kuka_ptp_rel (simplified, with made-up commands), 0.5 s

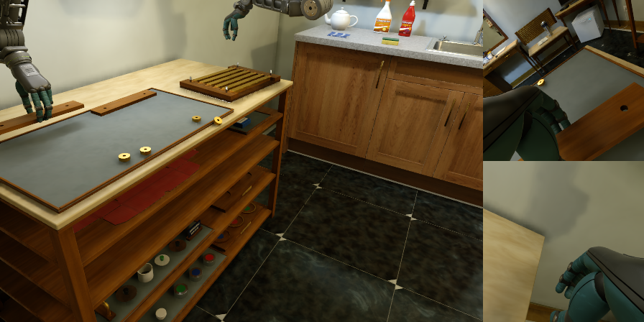R joints -31 16 3 126 11 -58 8, 364 -291 974, 0 0 -100, 100 0 0, 26, tips 15 27 124, 24 67 125, 6 67 125, -10 40 66. L joints 6 85 -75 69 -72 62 -11, 63 689 897, -2 2 -100, 97 26 -1, 46, tips 15 -9 124, 24 -70 125, 6 -70 125, -10 -40 60. Torso joints 580. Base. Camera -983 887 1295, 62 -60 -50, -67 -74 5

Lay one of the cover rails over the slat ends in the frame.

R: PTP_REL {A1 0.01, A2 -0.05, A3 -0.06, A4 -0.01, A5 -0.06, A6 0.01, A7 0.02}
R: GRIP(26.0)
L: PTP_REL {A1 -0.86, A2 5.42, A3 0.72, A4 29.44, A5 -24.16, A6 -2.37, A7 20.20}
L: GRIP(31.7)
L: SET_thumb({thumb_x -0.4, thumb_y -1.4, thumb_z 0.0})
L: SET_index({index_x -0.5, index_y -0.6, index_z 1.1})
L: SET_middle({middle_x 0.5, middle_y -0.9, middle_z 0.9})
L: SET_ring({ring_x 0.0, ring_y -1.0, ring_z -1.9})
